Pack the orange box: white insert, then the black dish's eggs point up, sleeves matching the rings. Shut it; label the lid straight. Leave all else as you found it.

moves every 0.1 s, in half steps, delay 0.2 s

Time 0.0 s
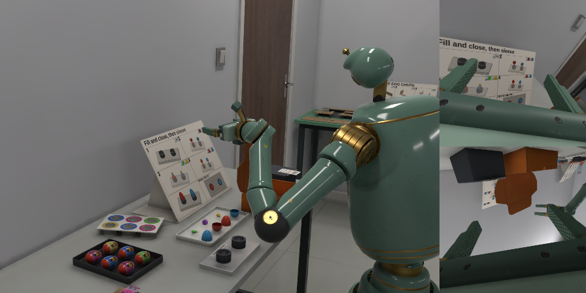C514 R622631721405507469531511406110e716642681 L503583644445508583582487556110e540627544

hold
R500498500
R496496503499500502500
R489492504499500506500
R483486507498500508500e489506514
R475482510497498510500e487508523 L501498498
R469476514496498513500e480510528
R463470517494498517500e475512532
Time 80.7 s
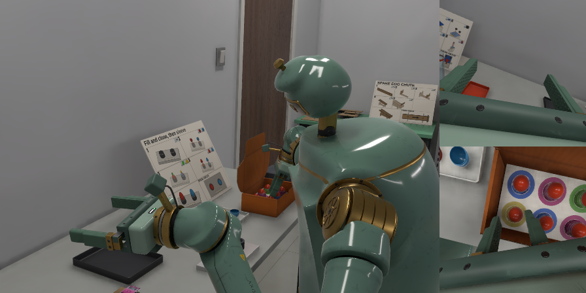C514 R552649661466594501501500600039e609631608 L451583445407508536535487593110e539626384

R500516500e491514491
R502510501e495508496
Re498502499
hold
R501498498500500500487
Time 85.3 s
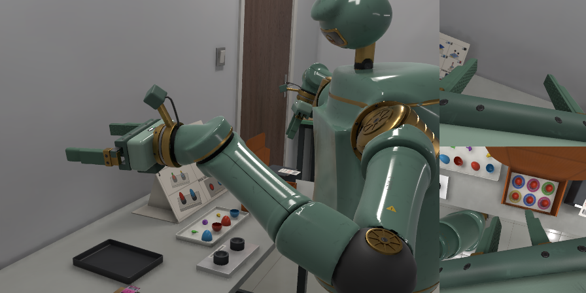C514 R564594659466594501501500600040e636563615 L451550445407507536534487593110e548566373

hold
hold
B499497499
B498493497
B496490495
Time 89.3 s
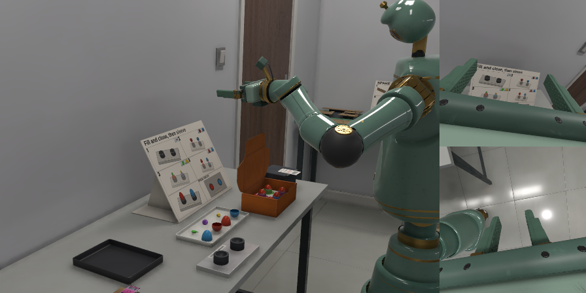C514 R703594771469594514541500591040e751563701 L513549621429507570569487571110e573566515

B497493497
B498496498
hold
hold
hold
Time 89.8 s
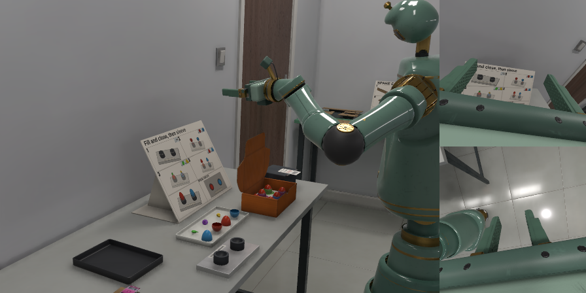C514 R708594773469594515543500590040e755563702 L516549625430507571570487570110e574566519

hold
hold
R475502492500496500500e493516510 L500514504504502491500
R444506482498490499500e481538526 L498530508508504479500
R413510473496482498500e468554542 L496542513511506468500
R395512469496476498500e457554557 L495548515514508458500
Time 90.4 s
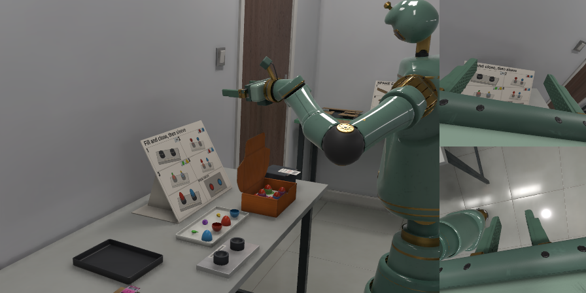C514 R704595771469594514541500591040e753568705 L516552625431509572570482569110e574567519

R383512465494472499500e450546567 L496560518518510444500
R381510462494468499496e453518568 L498562519520508432500
R381512462494464499500e457496570 L498566517518504422500
R391512463493464501500e456490568 L501560516514502425500
R432506476496478503500e462508542 L502536510509502453500
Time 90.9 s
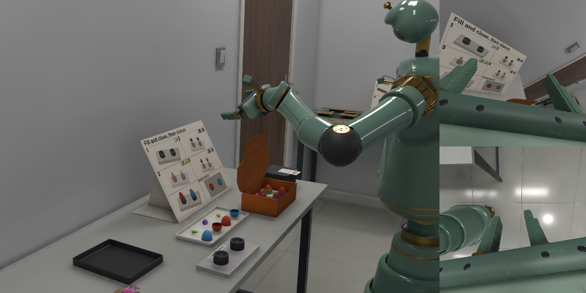C514 R674598763469595502516504599036e741575723 L515567630446529579554439559110e572567522

R478500491498492504500e475528510 L501510503503500484500
Re481536498 L504498497499500497500
Re479536498 L503498499498500499460
R467504491497490501500e467524517 L500518504502498479460
R417510475495472502500e449502546 L499542511505496444460
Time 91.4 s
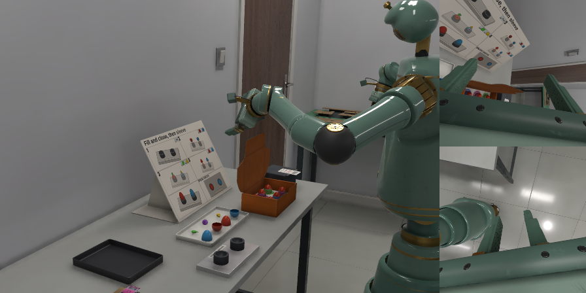C514 R662599759468595495502506600036e734581728 L515573632457539581534424555110e571567524

R386512465494460504500e434488563 L497556514503492421465
R381512462492456507500e426482564 L499560515501488416500
R383510461493456510500e422488555 L502558514496484418500
R388510461494458513500e415488547 L503554512492482420500
R385510462493458514500e407496539 L503554512487480422500
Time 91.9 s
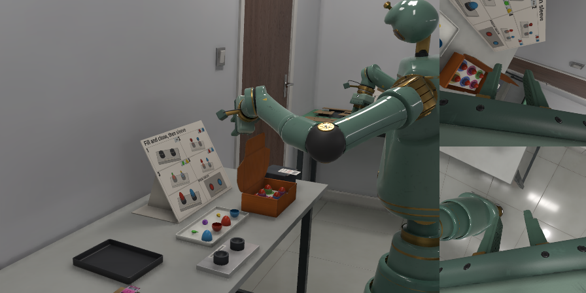C514 R637602752469593480472512595036e715579743 L515586635480557579480418554036e565568533

R387510463493460514500e400510527 L503558512483478425500
R388508465492462516500e389534508 L500558513479478430500
R384508464491462518500e377550491 L502558514476478435500
R381510462493464519500e372548480 L504558515474478443500
R377510460493466519500e368540469 L506556516474480452500
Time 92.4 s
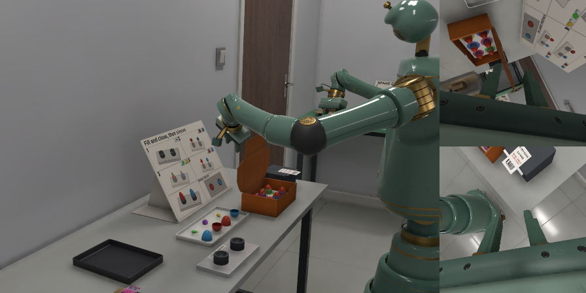C514 R607605742470587462437513577036e686583749 L516602639512572568424462553036e557567549

R382510460494468517500e373528460 L508548520481484466500
R382512460496470518500e374518452 L513544524489490481500
R384516459496476518500e384508446 L514534522495496493500
R390522457495480515500e391500440 L507516512
R409528458497486512500 L501502503500500500500
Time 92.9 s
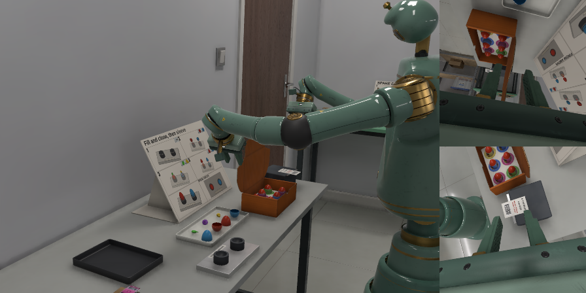C514 R574609732472580447415505553036e651589739 L518616644528577558410499544036e555569563

R441534460498492508500
R475532470 L503498499
R494520486
hold
R498500499502500501500
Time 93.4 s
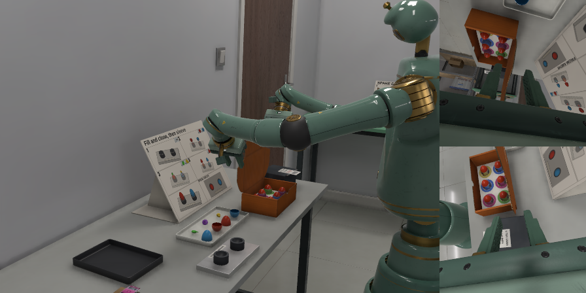C514 R557617723472576442410501544036e638589730 L519617645528577558410500544036e555570563

hold
R501500498
hold
hold
R504498502 L502498501
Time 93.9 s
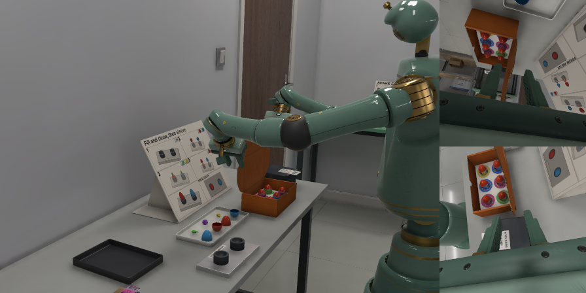C514 R557617723472577442410500544036e638590729 L519617645528577558410500544036e555570563

hold
hold
hold
R500514487 L505516509
R496528476 L507532517
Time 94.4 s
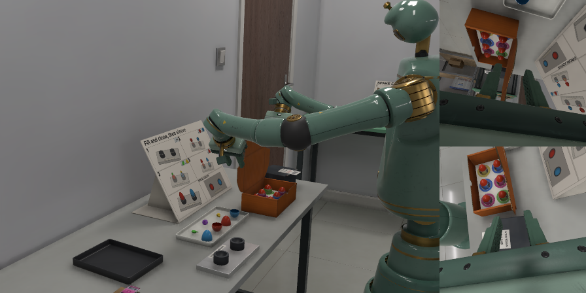C514 R557617723472577442410500544036e639590730 L519617645528577558410500544036e555570563

R492536471 L511538523
R489534472 L510538525
R492530476 L511530523
R496520485 L508520515
R497508492 L507510508
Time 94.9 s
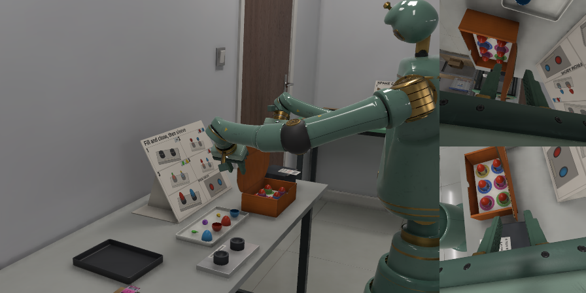C514 R555625717472577442410500544036e638594725 L521626651529577558410500544036e556574569

R499502497500500500464 L502502501500500500464
hold
hold
hold
R503498499500502500500 L503500499500498500500
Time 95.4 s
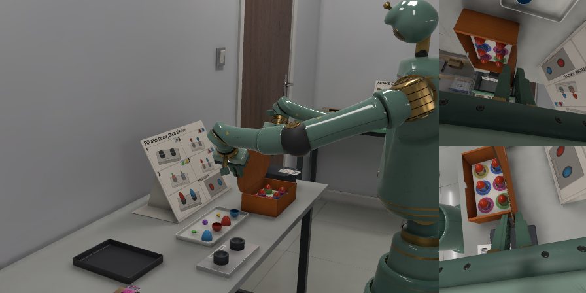C514 R554627715472577442410501544001e638594724 L522628652529577557410500545001e557575569

R506502496499514502500 L505502498500486500500
R510504494499526502500 L509506495500474500500
R513504491499534502500 L514506494500466500500
R512504490499540502500 L516506494498460499500
R512504488497548501500e553544483 L518506495499454497500
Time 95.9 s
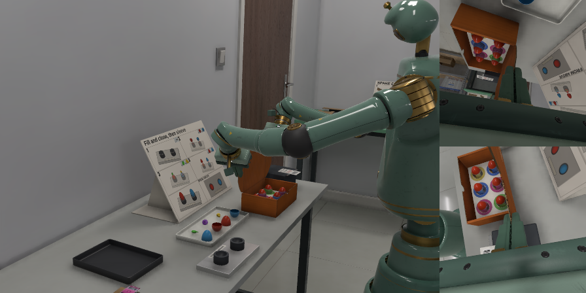C514 R556627715464577447417500556001e645600724 L523628652520577561405499532001e558576561

R511504486497552501500e552544476 L521506497499450497500
R511502483497554501500e546542474 L523506498497446496500
R511502483497556501500e540538468 L524506501497446496500
R507502481497558501500e531536459 L525508503498444495500
R508502479497558501500e522534451 L525508503498444495500
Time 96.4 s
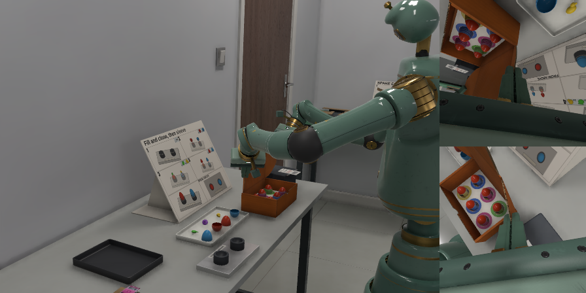C514 R559628711444577469451500587001e658611718 L527628652490576564401499486001e560574549

R506502478497556505500e518534440 L526510506501444498500
R506504478500556509500 L525512508503444504500
R510508476501554516500 L528516507507446508500
R514510476504552524500 L529520505513450515500
R519514476503548530500 L530524503517454519500
